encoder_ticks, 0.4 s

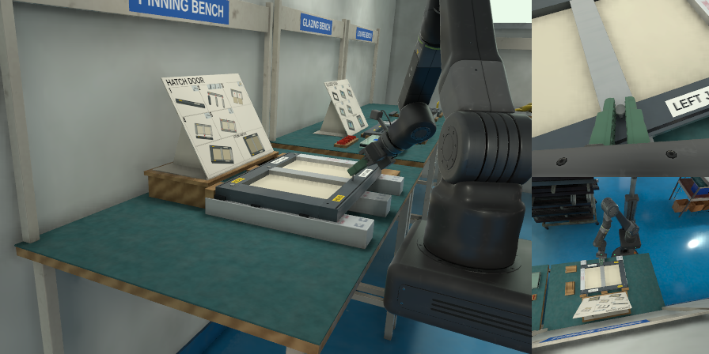R joints 65 45 99 86 35 53, 378 -389 891, 71 -17 -69, -23 -97 0, 10. Torso joints 483. Base. Camera 56 779 1202, 44 -86 -28, -88 -47 4
2785,2556,3179,3032,2442,2656,10,483,0,0,2048

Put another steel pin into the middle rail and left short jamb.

2790,2579,3177,3059,2444,2620,0,483,0,0,2048
